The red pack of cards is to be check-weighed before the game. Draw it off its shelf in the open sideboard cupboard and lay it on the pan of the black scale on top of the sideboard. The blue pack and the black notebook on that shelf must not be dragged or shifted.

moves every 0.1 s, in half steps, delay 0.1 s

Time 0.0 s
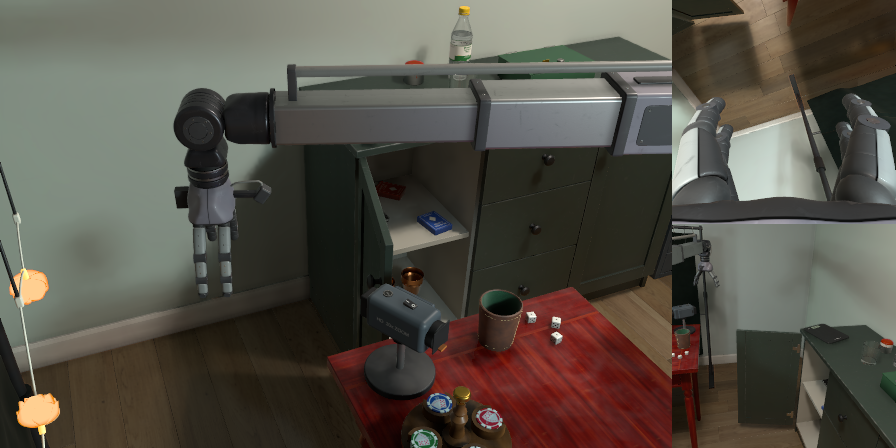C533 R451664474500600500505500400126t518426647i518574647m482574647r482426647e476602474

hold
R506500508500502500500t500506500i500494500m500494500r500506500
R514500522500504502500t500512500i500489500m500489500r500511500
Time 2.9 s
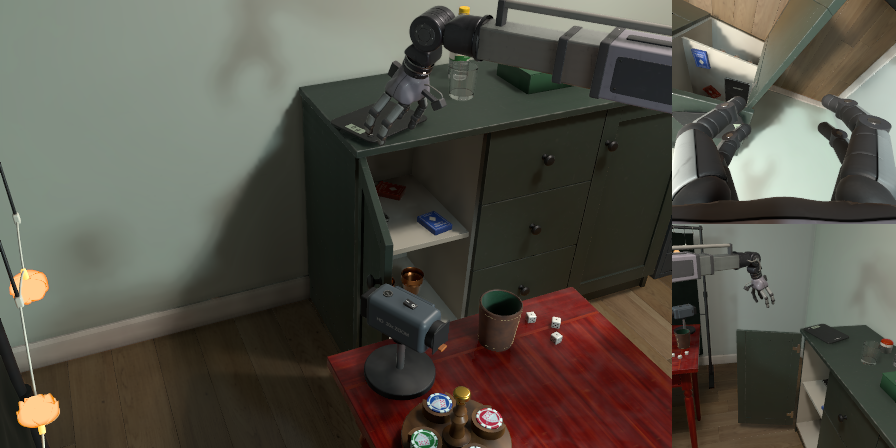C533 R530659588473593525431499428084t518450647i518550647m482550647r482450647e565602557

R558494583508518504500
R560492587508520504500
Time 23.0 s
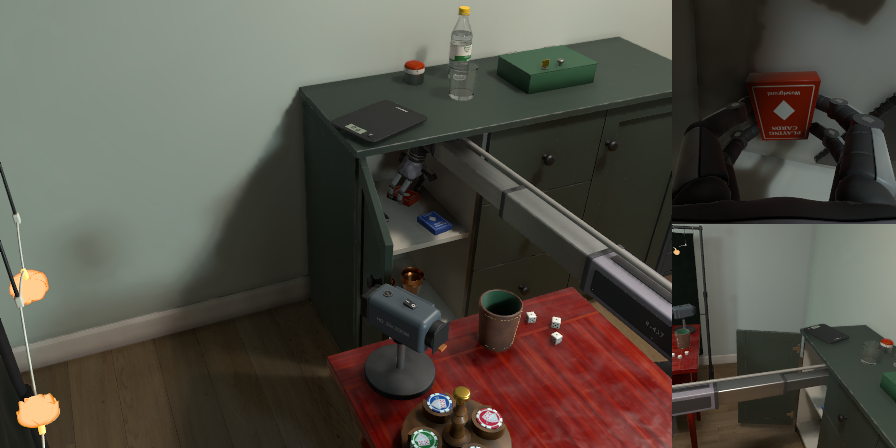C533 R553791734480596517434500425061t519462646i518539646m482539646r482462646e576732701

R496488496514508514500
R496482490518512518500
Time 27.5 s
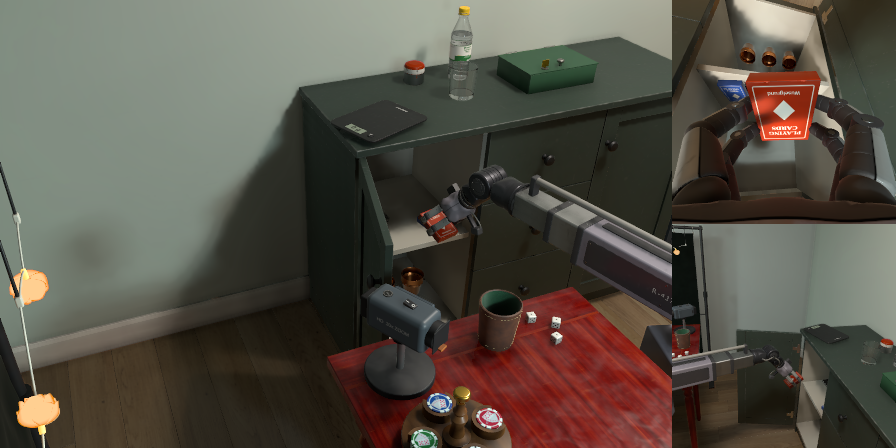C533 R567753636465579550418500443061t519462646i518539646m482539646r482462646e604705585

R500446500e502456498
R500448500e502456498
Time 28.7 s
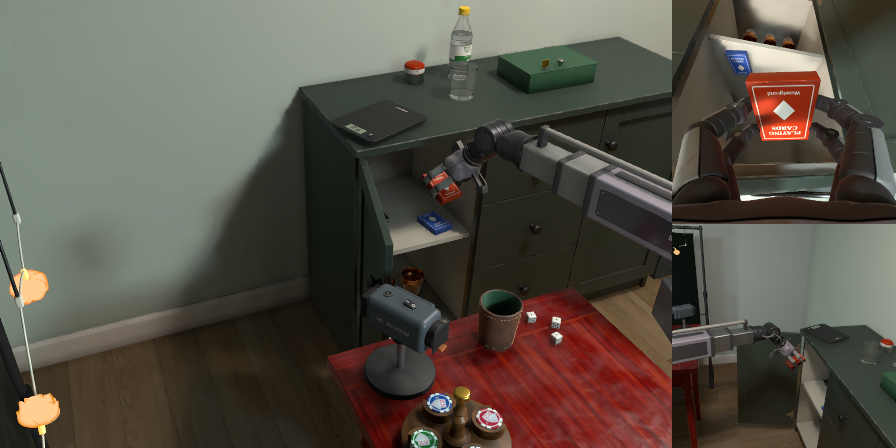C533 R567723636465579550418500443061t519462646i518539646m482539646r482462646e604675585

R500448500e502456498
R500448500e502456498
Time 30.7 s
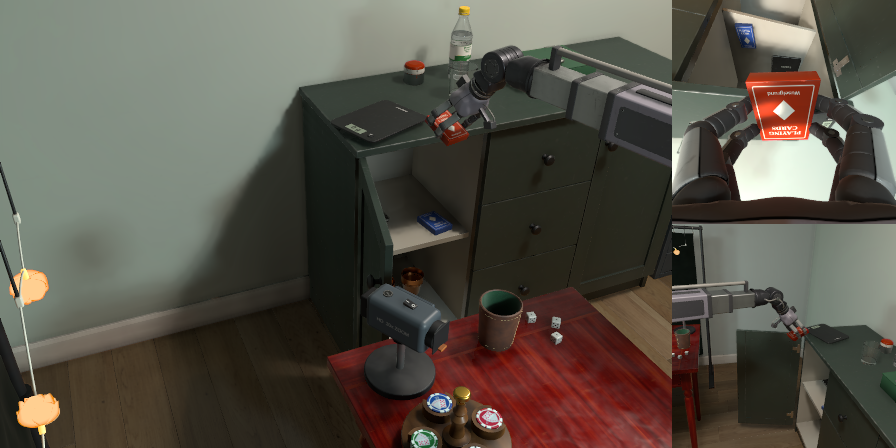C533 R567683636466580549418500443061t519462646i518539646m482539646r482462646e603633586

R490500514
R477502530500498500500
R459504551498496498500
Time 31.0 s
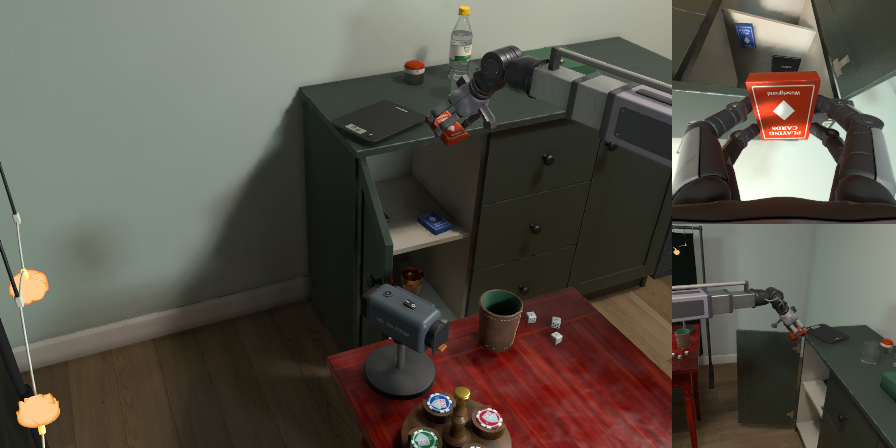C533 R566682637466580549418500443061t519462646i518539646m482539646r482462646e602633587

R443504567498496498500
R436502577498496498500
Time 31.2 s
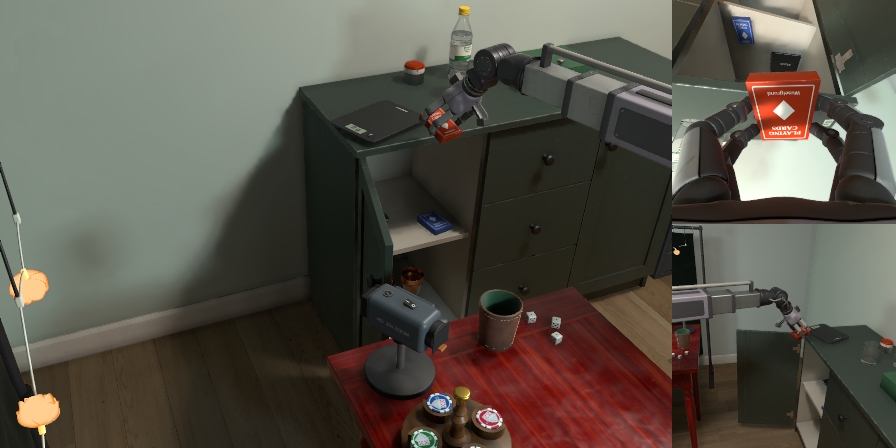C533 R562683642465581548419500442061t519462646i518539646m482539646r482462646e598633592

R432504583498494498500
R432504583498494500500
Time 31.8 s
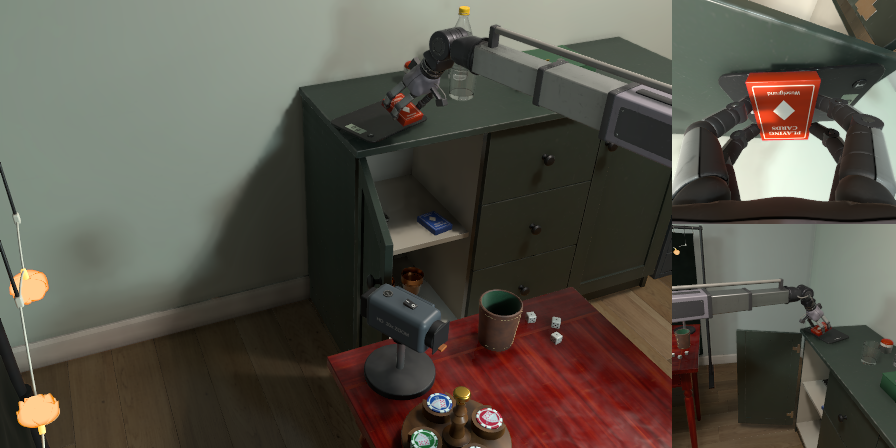C533 R540684669464583544423500437061t519462646i518539646m482539646r482462646e577633622

R455528553480496482500
R473528531478498480500
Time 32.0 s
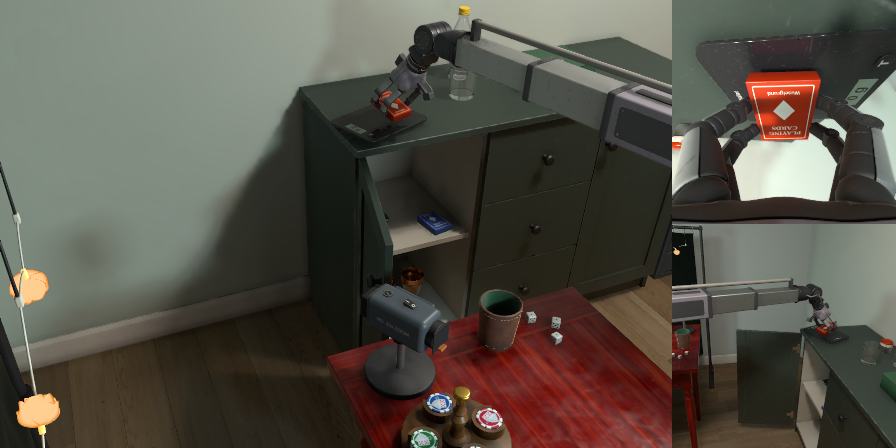C533 R534686676467586539423500436061t519462646i518539646m482539646r482462646e569633632

R490524512480500482500
R498516502482500484500
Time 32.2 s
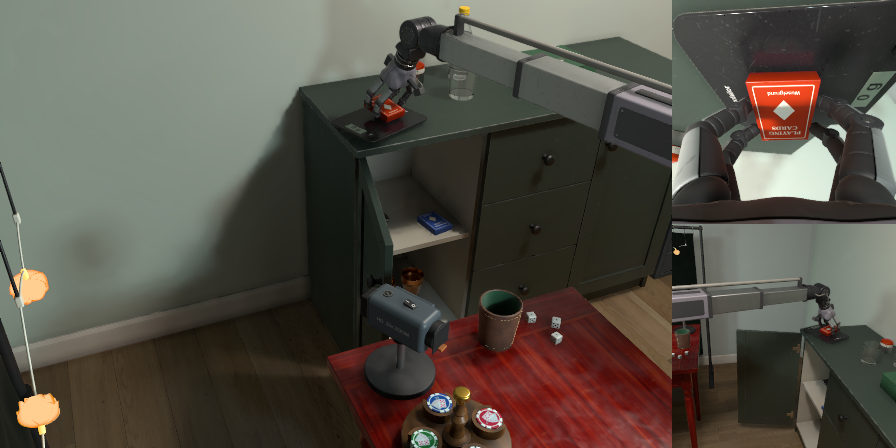C533 R531690680473591531424500435061t519462646i518539646m482539646r482462646e562633641

R500512502486500488500
R498508502490500492500
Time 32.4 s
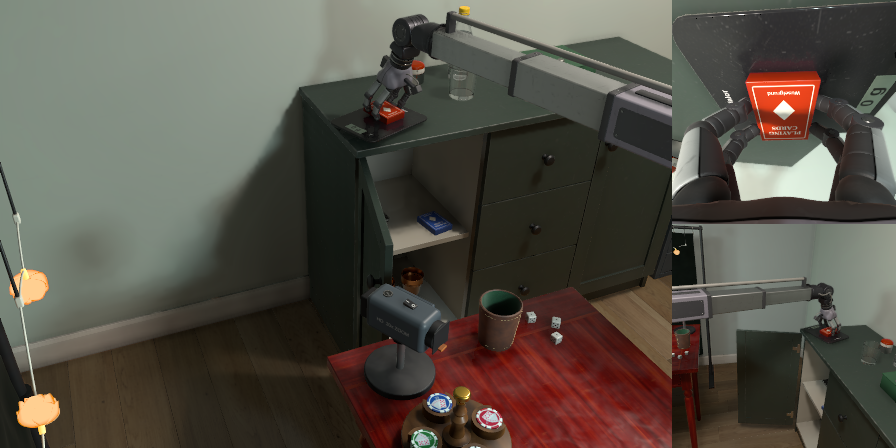C533 R531692680479595525424500435061t519462646i518539646m482539646r482462646e559633645

R500506500494500494500
R500502500496500496500
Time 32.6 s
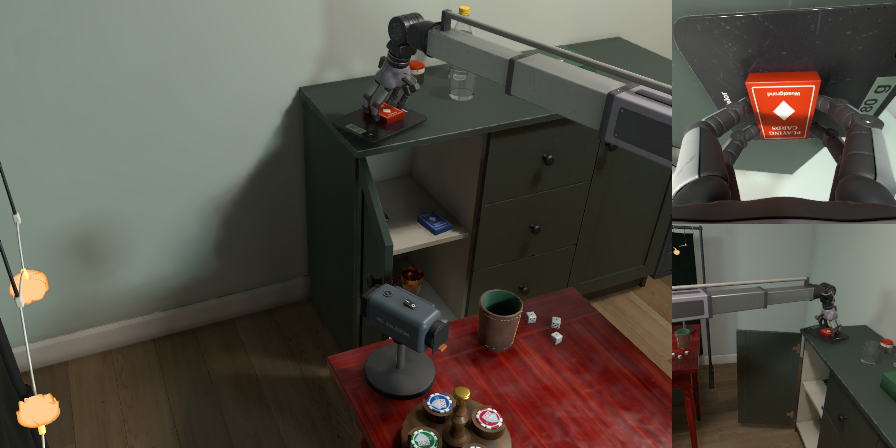C533 R531692680482596521424500435060t519462646i518539646m482539646r482462646e557633647

hold
hold
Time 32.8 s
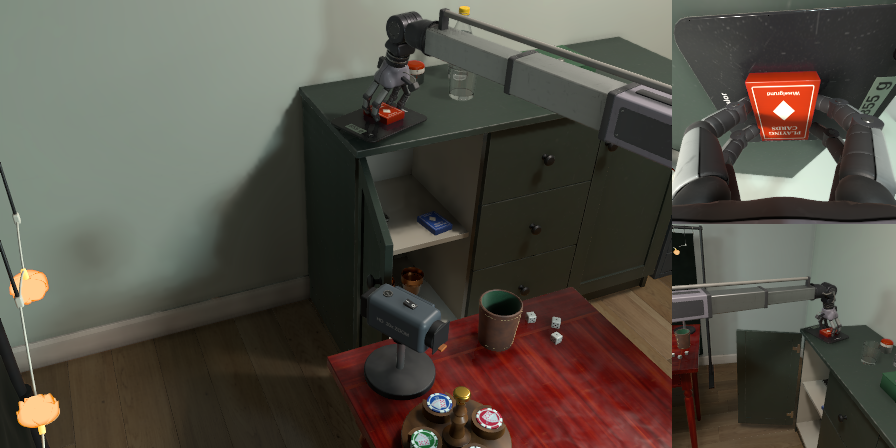C533 R531693680483597519424500435060t518462646i518538646m482539646r482462646e556633649

hold
R500500500500500500500
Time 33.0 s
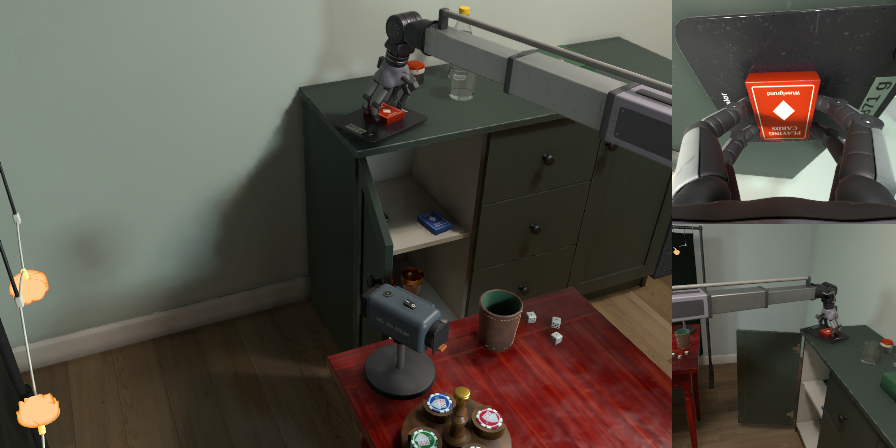C533 R531693680483597519424500435060t518462646i518538646m482539646r482462646e556633649

hold
hold
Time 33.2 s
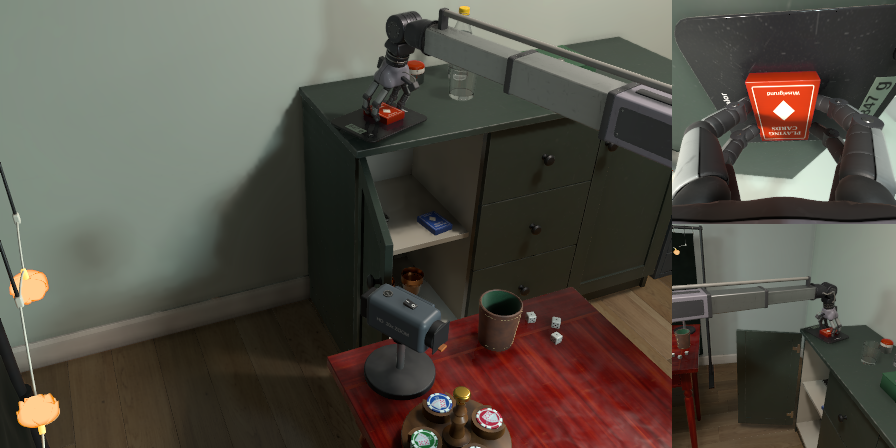C533 R531693680483597519424499435060t518462646i518538646m482539646r482462646e556633649

hold
hold
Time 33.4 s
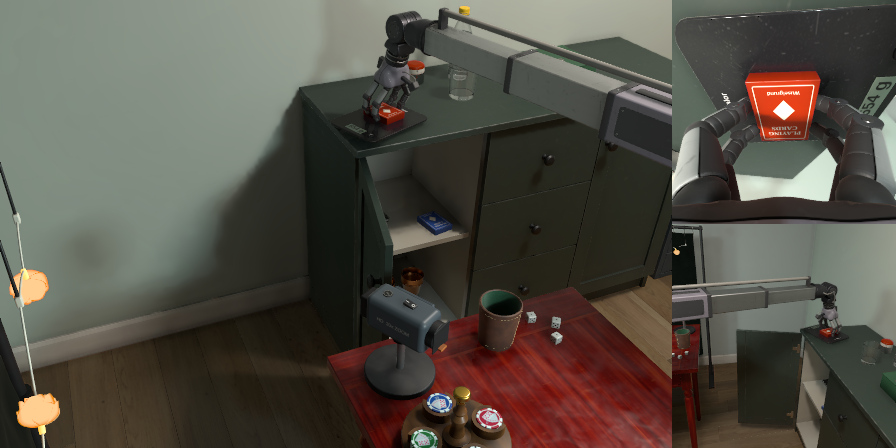C533 R531693680483597519424499435060t518462646i518538646m482539646r482462646e556633649

hold
hold
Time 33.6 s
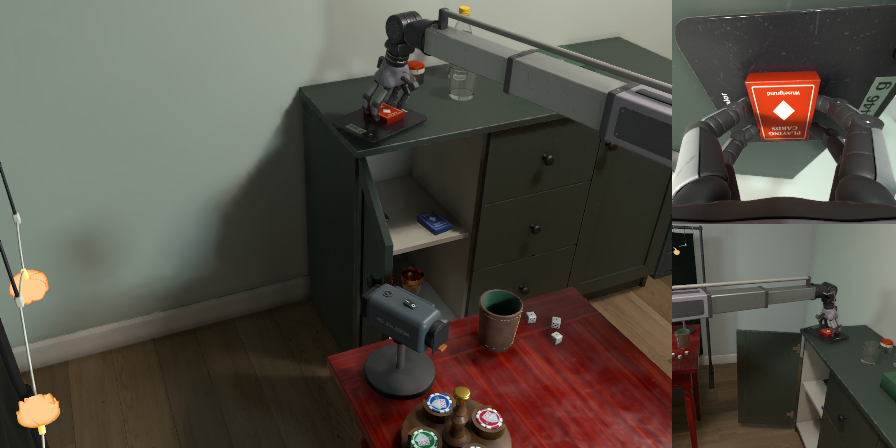C533 R531693680483597519424499435060t518462646i518538646m482539646r482462646e556633649

hold
Rt500508500i500488499m500488498r500511499
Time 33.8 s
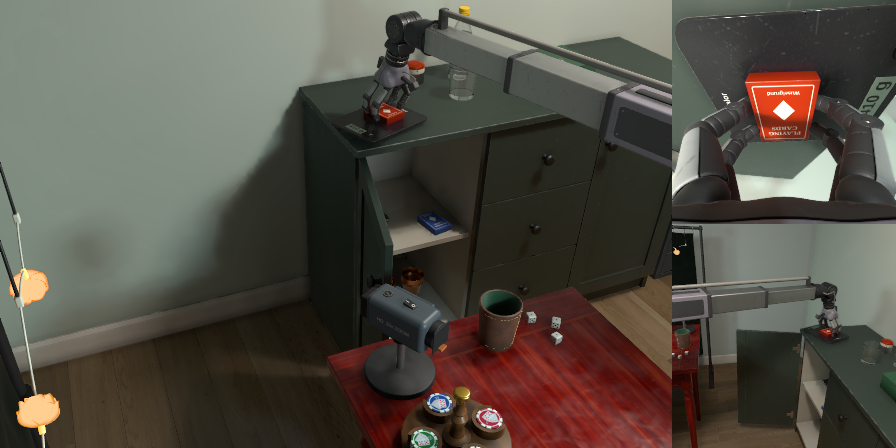C533 R531693680483597519424499435060t518462646i518538646m482539646r482462646e556633649

Rt500502500i500496500m500496500r500503500
Rt500499500i500501500m500501500r500499500
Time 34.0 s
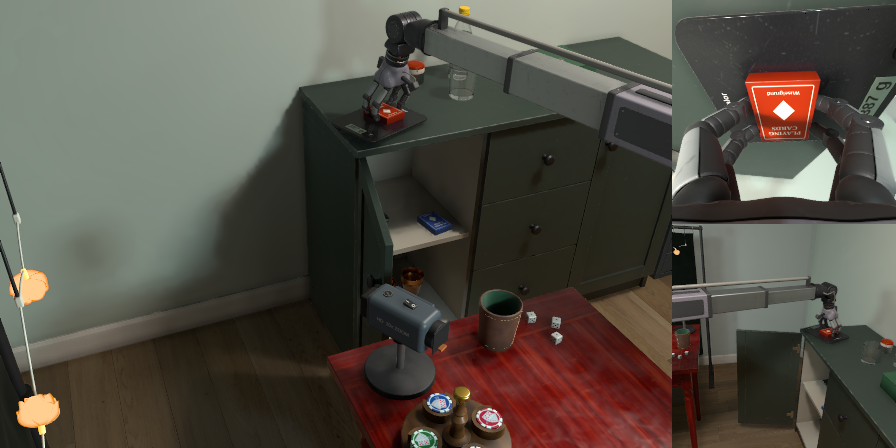C533 R531693680483597519424499435061t518462646i518539646m482539646r482462646e556633649

Rt500499500i500501500m500501500r500499500
Rt500498500i500502500m500502500r500499500
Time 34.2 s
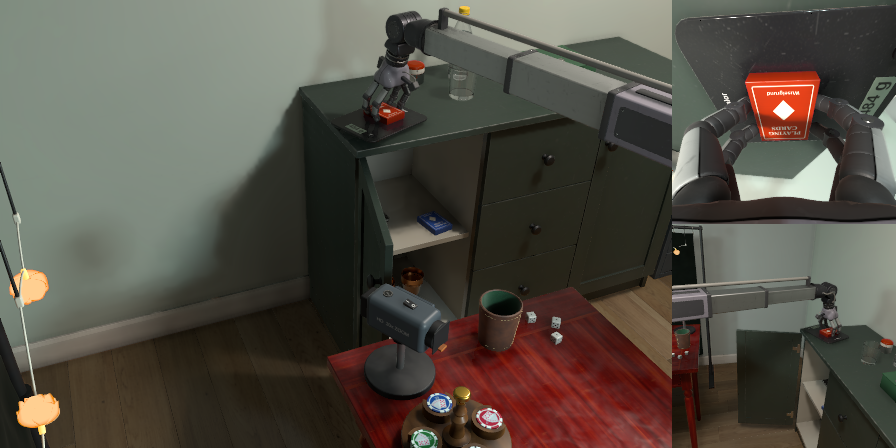C533 R531693680483597519424500435063t518460647i518539646m482540646r482460647e556633649

Rt500498500i500503500m500502500r500498500
Rt500493500i500507500m500506500r500494500
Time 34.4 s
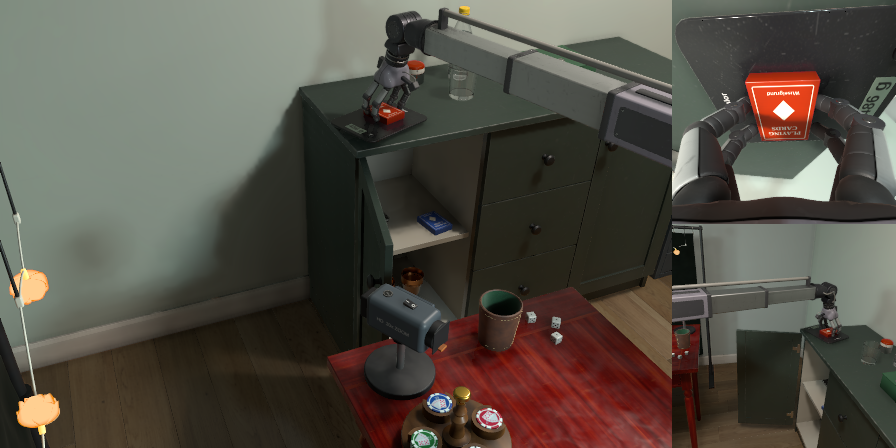C533 R531693680483597519424500435064t518460647i518540646m482541646r482460647e556633649

Rt500489500i500511500m500508500r500491500
Rt500489500i500512500r500493500
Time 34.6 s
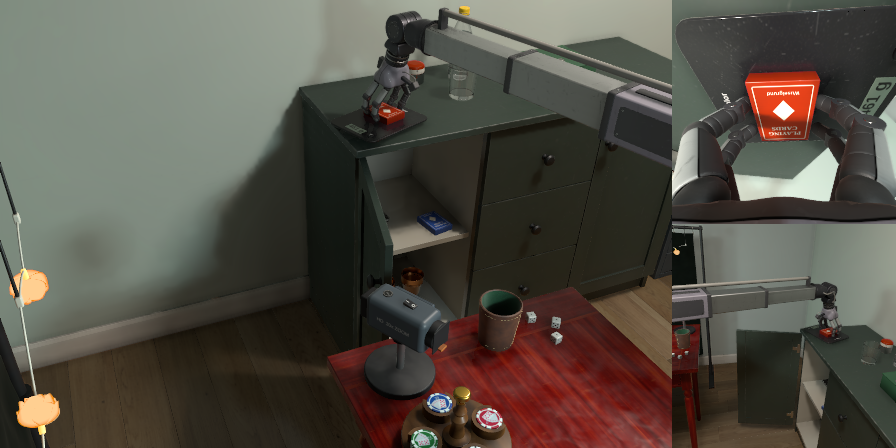C533 R531693680484597519424500435068t518458647i518542646m482543646r482458647e556633649

Ri500510500
Rt500501500
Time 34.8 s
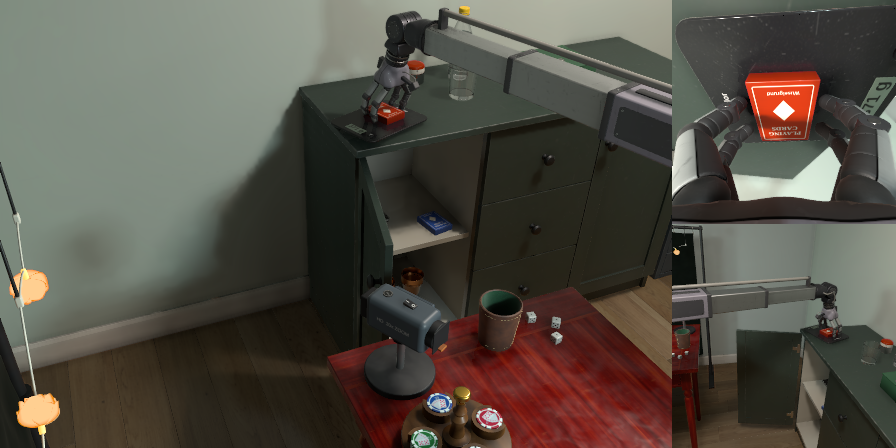C533 R531693680483597519424499435083t518449647i518549646m482548646r482452647e556633649

R502498498504500502500i500502500
R504494496508500506500i500497500
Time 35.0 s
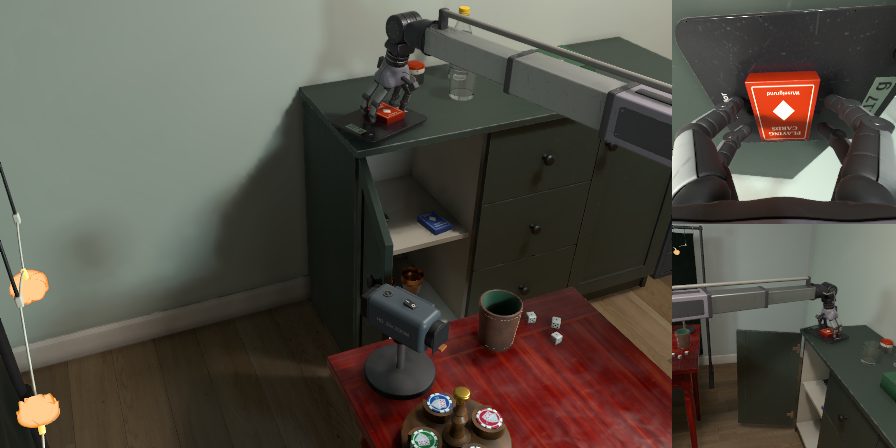C533 R531693680483597519424499435090t518448647i518554646m482549646r482451647e556633649

R506488492514500512500i500495500
R510482488520500518500
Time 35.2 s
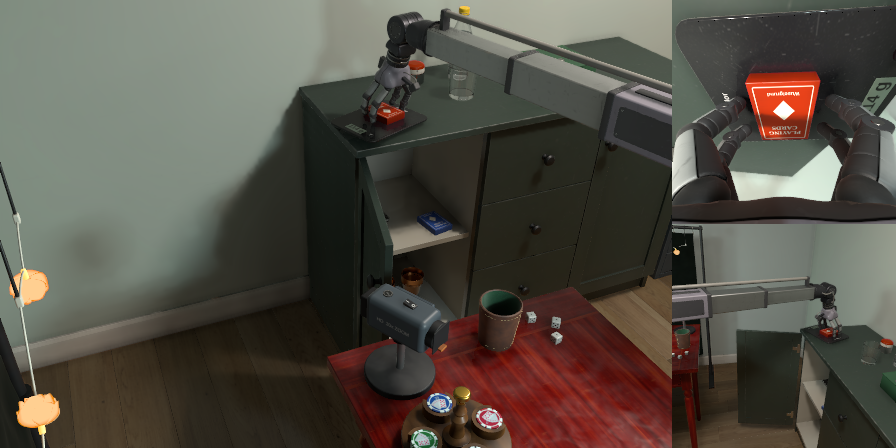C533 R531692680482596521424500435087t518450647i518554646m482549646r482451647e557633647

R518476478522500520500
R527472465524500521500
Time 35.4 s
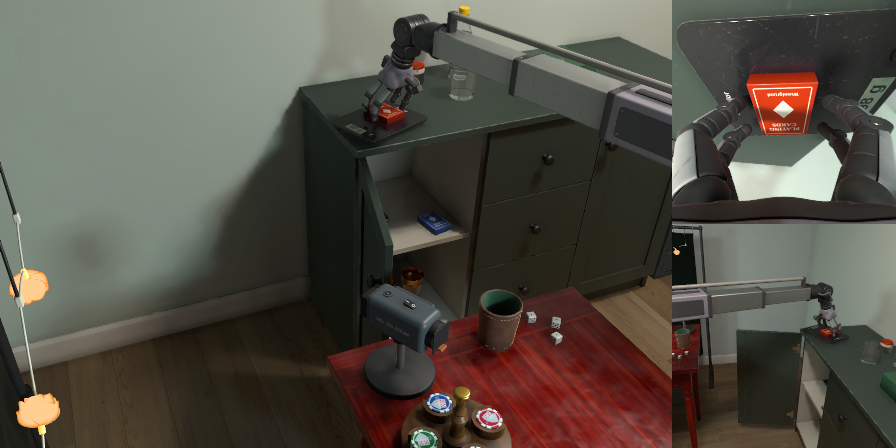C533 R532690679476593528424500435084t518450647i518550646m482549646r482451647e561633642

R541470449524500519500
R553470435522500518500
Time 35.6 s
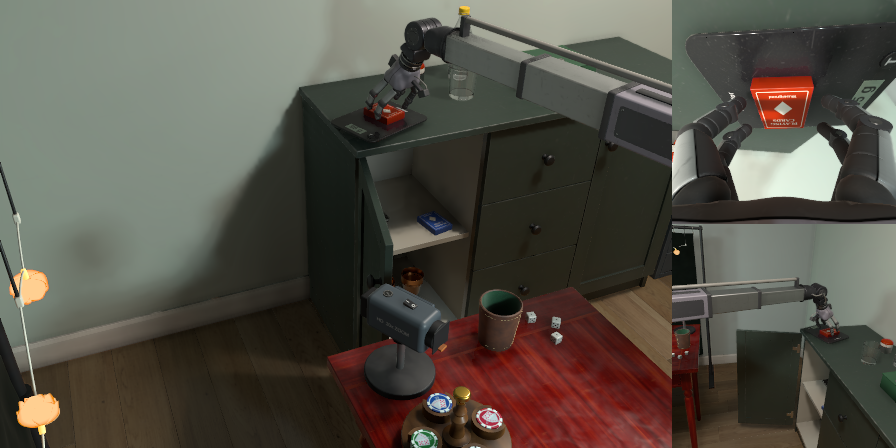C533 R534687676469588536424500435083t518450647i518550646m482549646r482451647e568633633

R556472427516500516500
R556478425514500514500
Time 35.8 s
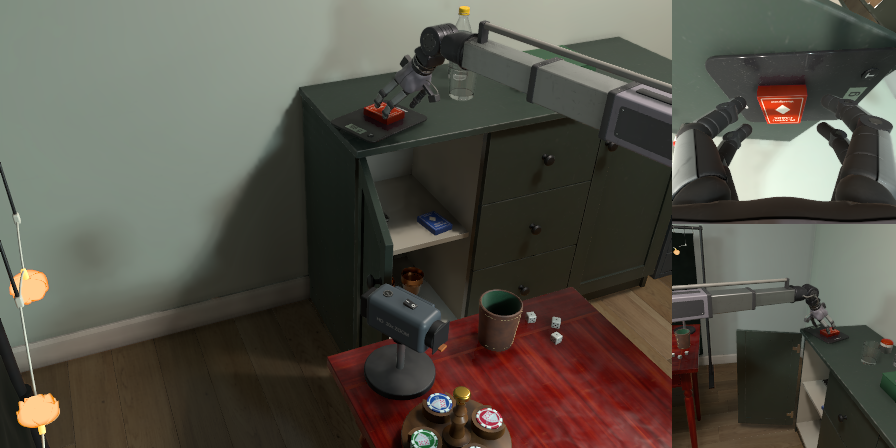C533 R539684669463582543424500435083t518450647i518550646m482549646r482451647e577633622

R551484429510500508500
R547488435506500506500
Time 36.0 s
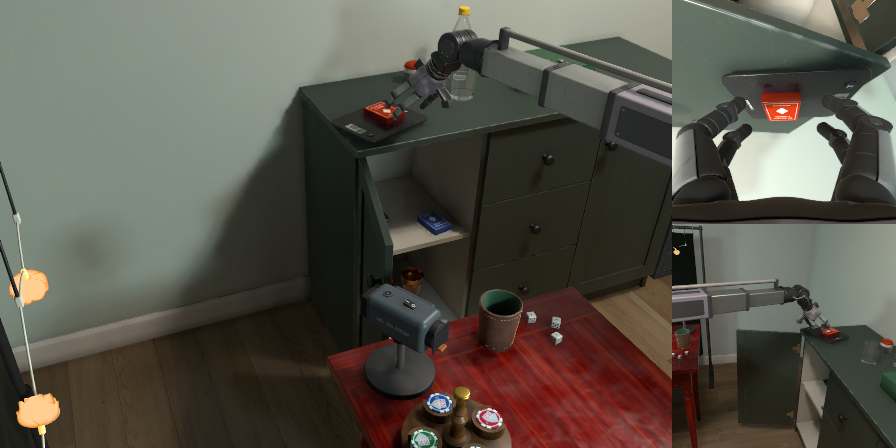C533 R545681661459578548424500435083t518450647i518550646m482549646r482451647e585633612

R533490455504500504500
R521494474
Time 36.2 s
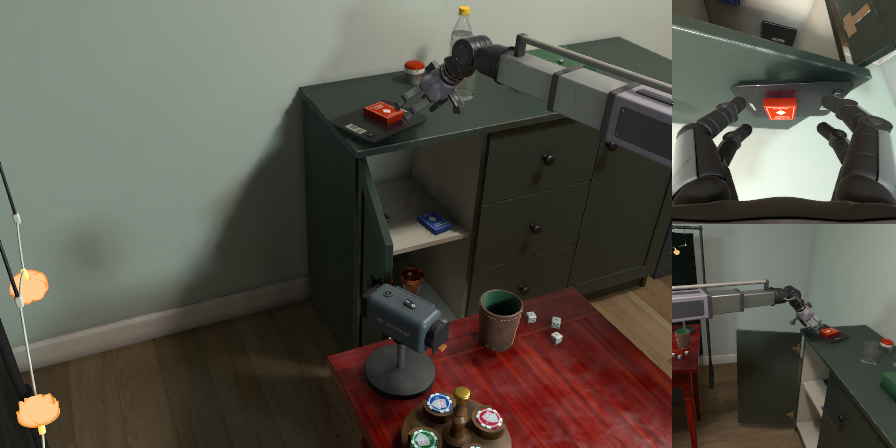C533 R550680654457576550424500435083t518450647i518550646m482549646r482451647e591633603

R508498488
R502500496500500500500
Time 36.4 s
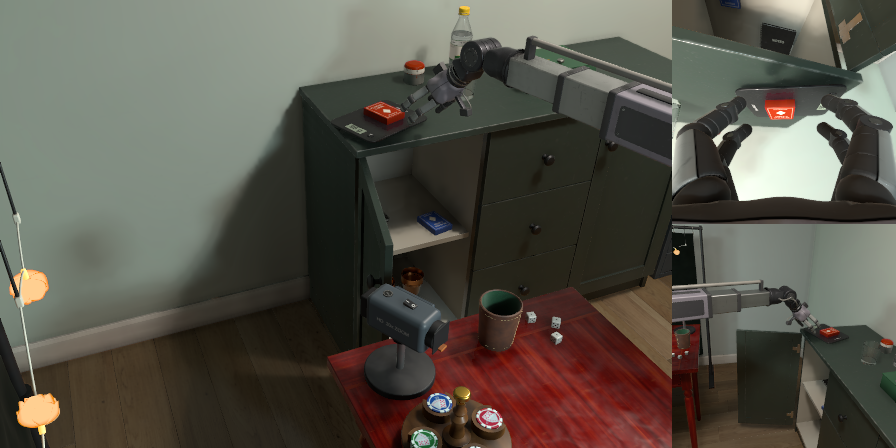C533 R553679651457575551424500435083t518450647i518550646m482549646r482451647e594633599

R500500500
hold
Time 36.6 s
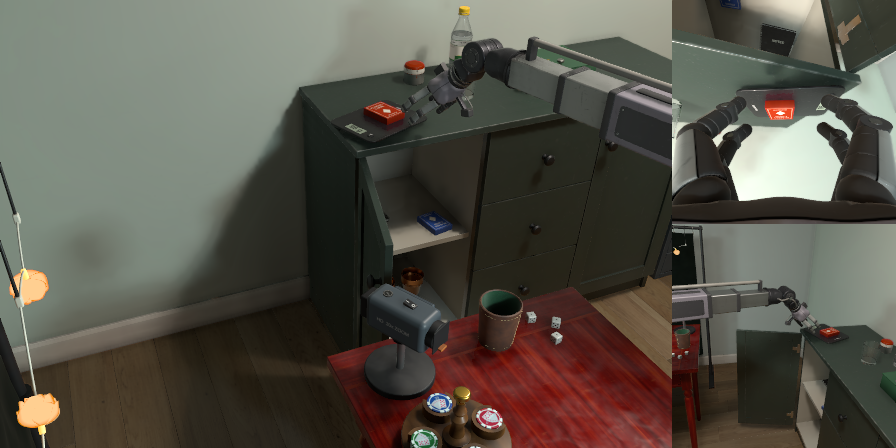C533 R553679650457574551424500435083t518450647i518550646m482549646r482451647e595633599

hold
hold
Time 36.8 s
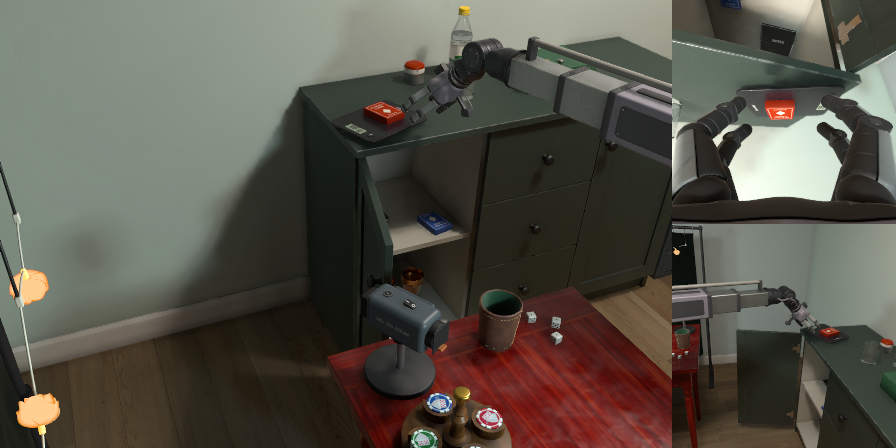C533 R553679650457574551424500435083t518450647i518550646m482549646r482451647e594633599

hold
hold
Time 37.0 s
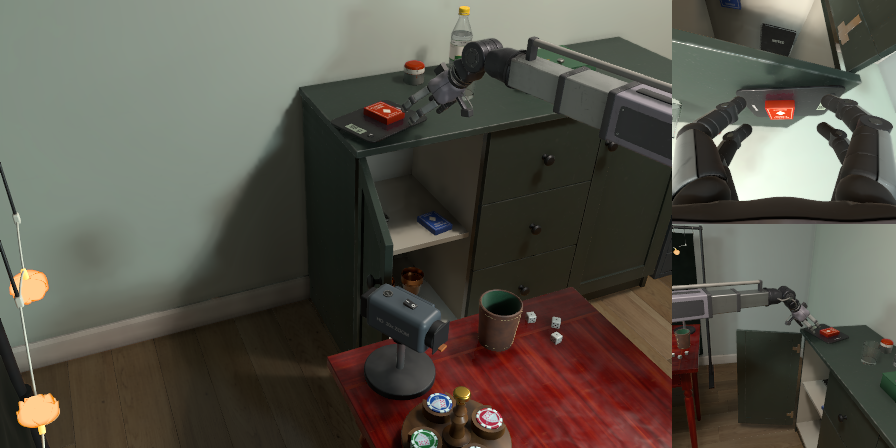C533 R553679650457574551424500435083t518450647i518550646m482549646r482451647e594633599

hold
hold
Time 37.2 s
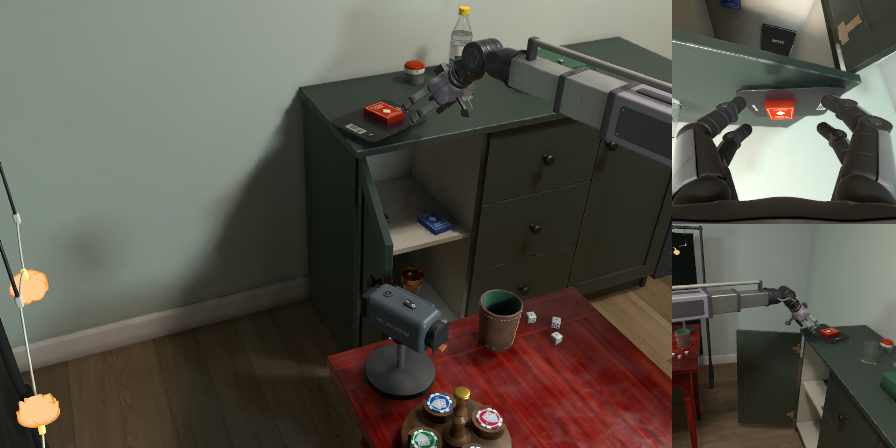C533 R553679650457574551424500435083t518450647i518550646m482549646r482451647e594633599

done
